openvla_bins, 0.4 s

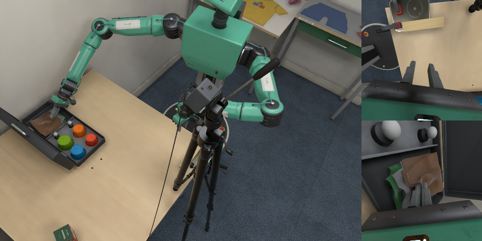R -742 -25 1606, -51 85 10, -27 -5 -96, 3. L 6 35 1447, -10 57 82, -76 48 -43, 30. Base. Camera 1418, 11 -58 -81

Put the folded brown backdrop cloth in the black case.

128 128 128 128 128 128 41 128 128 128 128 128 128 69 128 128 128
